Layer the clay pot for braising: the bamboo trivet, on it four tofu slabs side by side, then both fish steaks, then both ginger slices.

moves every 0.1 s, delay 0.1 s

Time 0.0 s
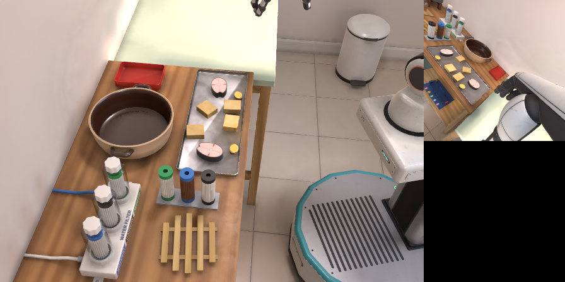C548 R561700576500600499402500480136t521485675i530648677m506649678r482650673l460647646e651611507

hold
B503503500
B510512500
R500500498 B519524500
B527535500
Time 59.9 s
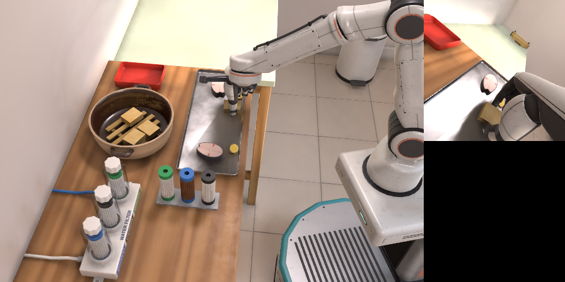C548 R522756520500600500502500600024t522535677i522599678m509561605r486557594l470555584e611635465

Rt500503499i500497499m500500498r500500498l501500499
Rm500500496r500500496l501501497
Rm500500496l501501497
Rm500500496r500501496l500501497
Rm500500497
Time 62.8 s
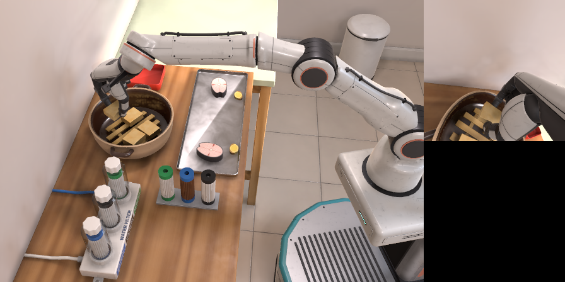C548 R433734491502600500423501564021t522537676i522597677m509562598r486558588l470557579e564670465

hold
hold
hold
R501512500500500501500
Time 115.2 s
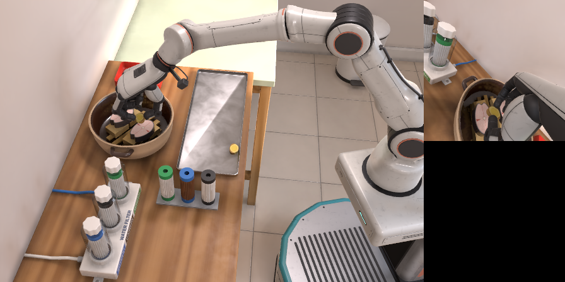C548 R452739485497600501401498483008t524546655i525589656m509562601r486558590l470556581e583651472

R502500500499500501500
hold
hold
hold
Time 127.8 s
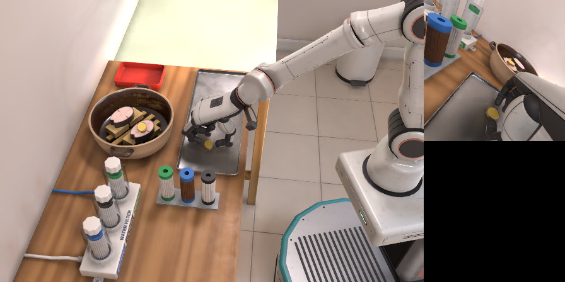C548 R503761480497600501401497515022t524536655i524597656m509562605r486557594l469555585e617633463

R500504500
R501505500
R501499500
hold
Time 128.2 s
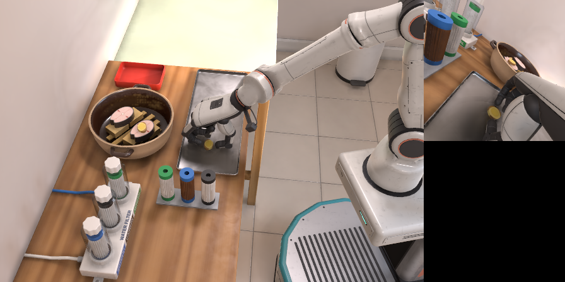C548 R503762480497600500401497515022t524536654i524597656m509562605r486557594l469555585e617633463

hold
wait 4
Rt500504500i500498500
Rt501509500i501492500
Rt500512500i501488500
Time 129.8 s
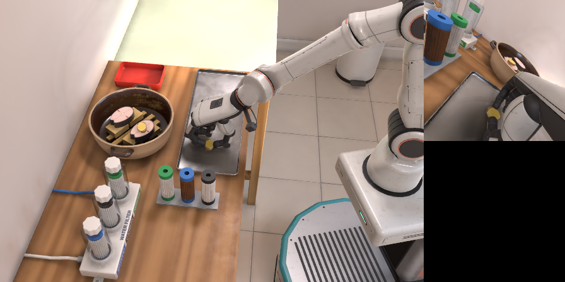C548 R503761480497600501401497515009t524543655i526585657m509562600r486557589l470556580e617633463

Rt500503499i500497499
hold
R501499500m500500501
R501494500r500500501l501499501
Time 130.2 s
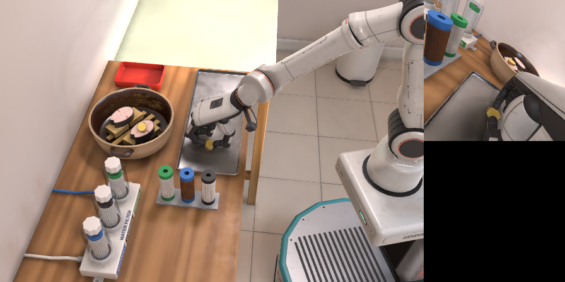C548 R503761480497600501401497515009t524543654i525584657m509562598r486558587l470557579e617633463

R501488500t500502500
R500484500m500500501
R500485500m500500502r500500501l500500501
R501491500
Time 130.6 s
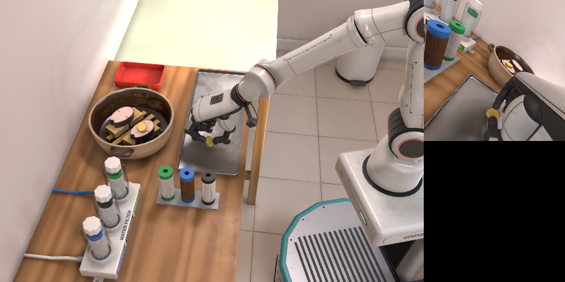C548 R503756480497600501401497515008t524543655i525584657m509562600r486558589l470556580e620632462

Rl500500501
hold
Rr499500501
R500497500
R500485501m500500501
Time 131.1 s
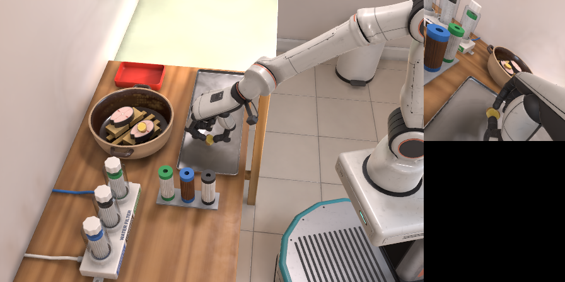C548 R503755480497600501401497515008t524543655i526584657m509562600r486557590l470556581e621632462

R497471501l501500501
R486463504
R473463508
R461472512500501499500
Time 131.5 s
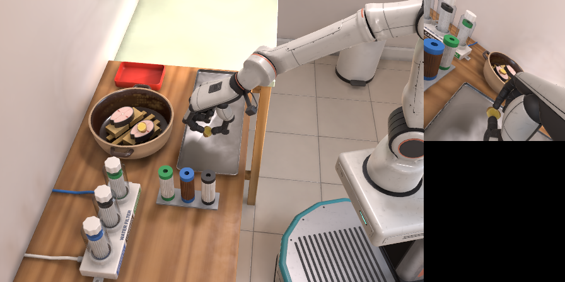C548 R499743481496600501401496515008t524543655i526584657m509562601r486557590l470556582e623632462

R454482513
R451490513
R450493514
R449496515
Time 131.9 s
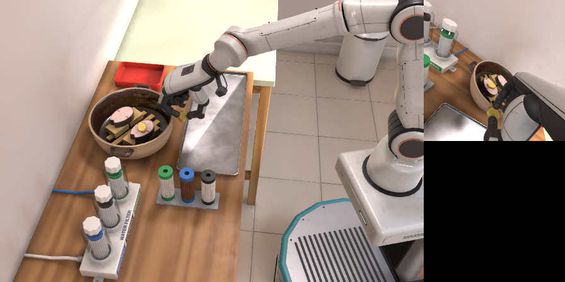C548 R478736487499600500401498515008t524543655i526584657m509562601r486557590l470556582e605637466

R450499514501501502500
R449500514
R449501513500501502500
R451502514
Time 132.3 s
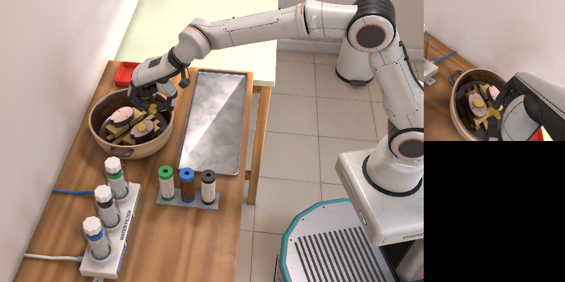C548 R456735493499600501401499516008t524543655i526584657m509562601r486557590l470556582e586649471

R455504513
R466507509
R476509506
R488506503
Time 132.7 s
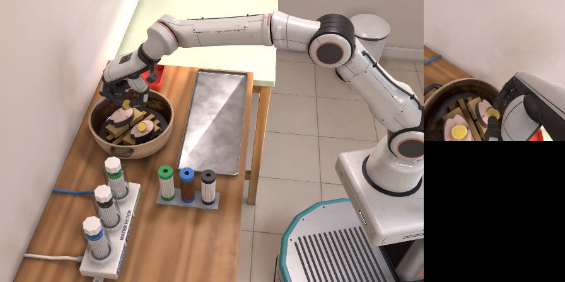C548 R438738498499600500401499517008t524543655i526584657m509562601r486557590l470556582e572662474

hold
hold
hold
hold
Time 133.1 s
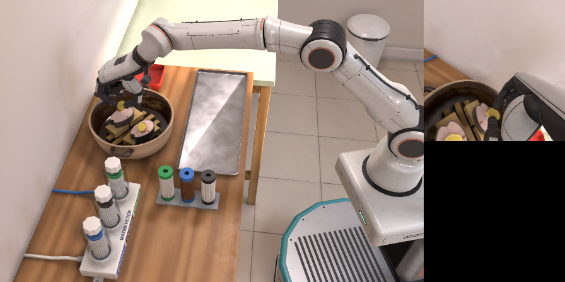C548 R436739499497600500401497517008t524543655i526584657m509562601r486557590l470556582e571663474

R499510499501501501500
R498518498
R499521498500501501500
R500515500
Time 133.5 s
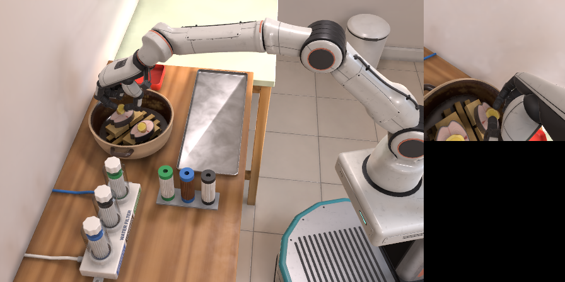C548 R435745499497600501402497518008t524543655i526584657m509562601r486557590l470556582e570664474

R501507500t501501500i500501500m500500501r500500501
Rt500498500i499506500m499500503r500500502l500499502
Rt500496500i499510500r500500503l500500502
R501500500t500496500i499509500m500500503l500500502
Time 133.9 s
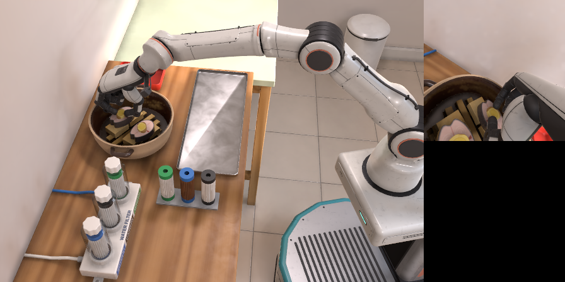C548 R435748499496600501402496518011t524542655i525588657m509561603r486557592l470556583e570664474

Rt500496500i499505500
hold
Rt500498500
hold
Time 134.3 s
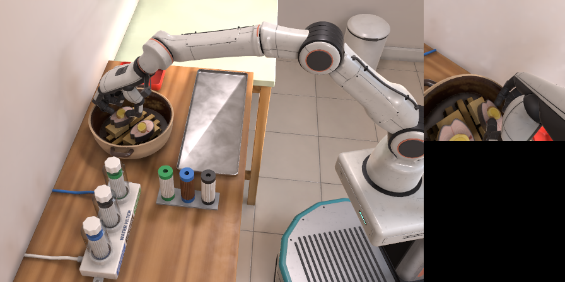C548 R435748499496600501402496518019t524538655i524595657m509561605r486557593l469556584e570664474

hold
hold
Rt500501500
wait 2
R502498499
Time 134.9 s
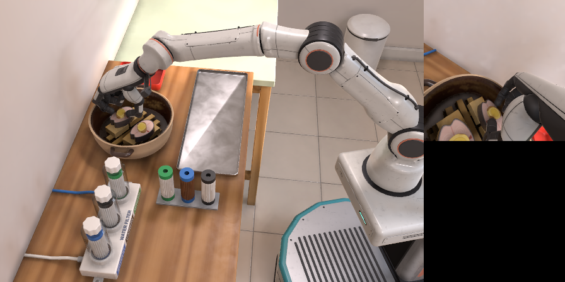C548 R435748499496600501402496518018t524538654i524595657m509561605r486557593l469556584e570664474

hold
R501498500
hold
hold
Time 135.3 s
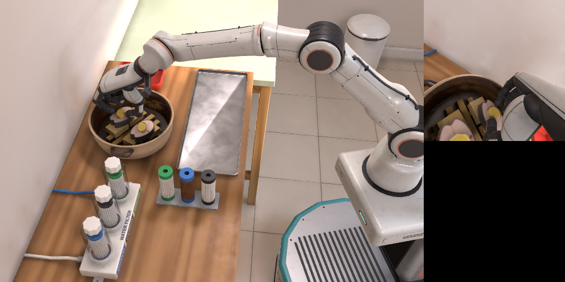C548 R435748499496600501402496518018t524539654i524595657m509561605r486557593l469556584e570664474

hold
R506485499t499494500i499505499
R513472497t496489508i498511508
R526465495t496489511i498510510
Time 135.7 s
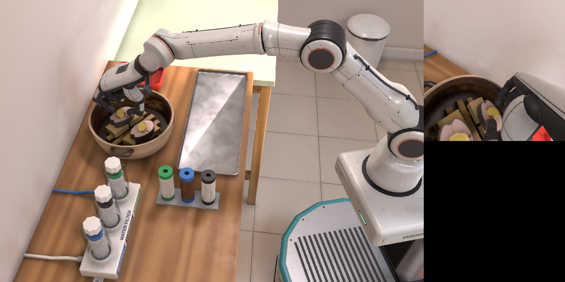C548 R437742498496600501402496518027t523533657i523600659m509561605r486557593l469556584e573660474

R538470493i498507508
R546472492t500498503
R549474491
R550477491
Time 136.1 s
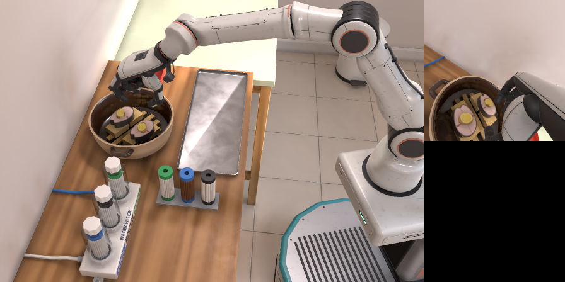C548 R456730495494600501402494518037t521527665i521607667m509562605r486557593l469556584e591644470

R549480492t500499500
R549481492
R548481492
R540484493
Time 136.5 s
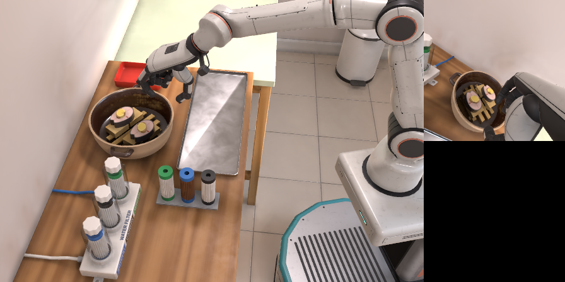C548 R476721492494600501402494518037t521526665i521607667m509562605r486557593l469556584e611635465

R529489495
R515495497
hold
hold
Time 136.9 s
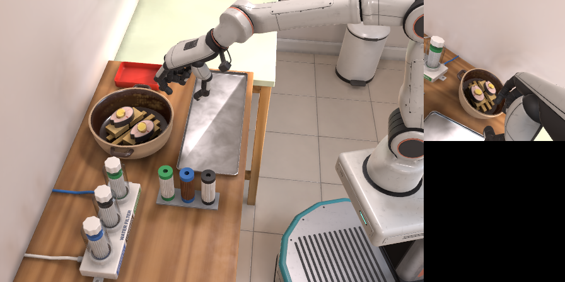C548 R484718490495600501402495518037t521526665i521607667m509562605r486557593l469556584e619633463

hold
hold
hold
hold
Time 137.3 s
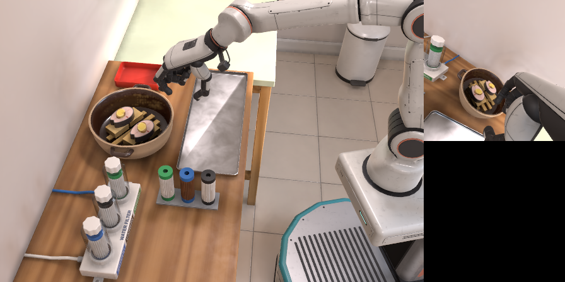C548 R484718490496600501402496518037t521526665i521607667m509562605r486557593l469556584e618633463

hold
hold
hold
hold
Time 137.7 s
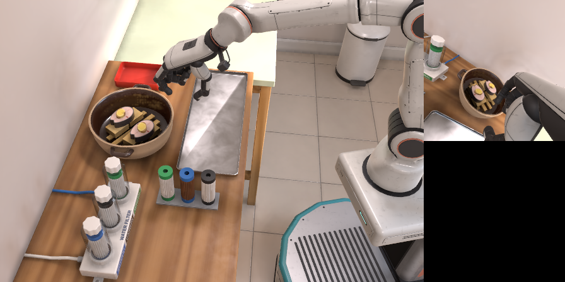C548 R484718490496600501402496518037t521526665i521607667m509562605r486557593l469556584e618633463

hold
hold
hold
hold
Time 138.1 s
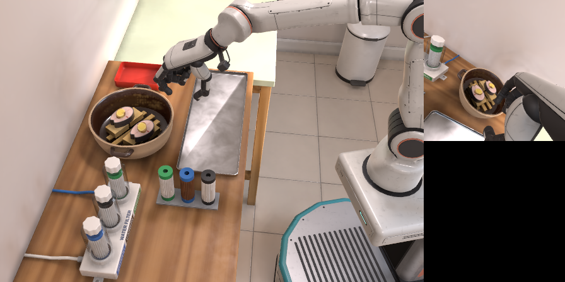C548 R484718490496600501402496518037t521526665i521607667m509562605r486557593l469556584e618633463

done
